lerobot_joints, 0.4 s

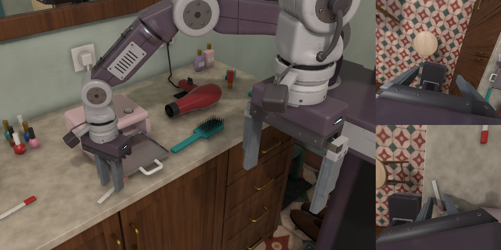R joints 28 70 64 0 46 -48, 486 -419 825, 0 0 -100, 33 -94 0, 32. L joints -29 26 90 0 63 29, 408 -7 1067, 0 0 -100, 0 -100 0, 110. Torso joints 704. Camera 764 195 1414, -55 -64 -54, -76 65 0
{"right_j1.pos": 28.5, "right_j2.pos": 69.8, "right_j3.pos": 64.2, "right_j4.pos": 0.0, "right_j5.pos": 46.0, "right_j6.pos": -48.0, "right_grip.pos": 30, "left_j1.pos": -29.2, "left_j2.pos": 26.2, "left_j3.pos": 90.5, "left_j4.pos": 0.0, "left_j5.pos": 63.2, "left_j6.pos": 29.1, "left_grip.pos": 100, "t1.pos": 703.9}

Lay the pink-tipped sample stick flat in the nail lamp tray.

{"right_j1.pos": 28.5, "right_j2.pos": 71.4, "right_j3.pos": 63.7, "right_j4.pos": 0.0, "right_j5.pos": 44.7, "right_j6.pos": -48.0, "right_grip.pos": 30, "left_j1.pos": -29.2, "left_j2.pos": 26.2, "left_j3.pos": 90.5, "left_j4.pos": 0.0, "left_j5.pos": 63.3, "left_j6.pos": 29.1, "left_grip.pos": 100, "t1.pos": 703.9}
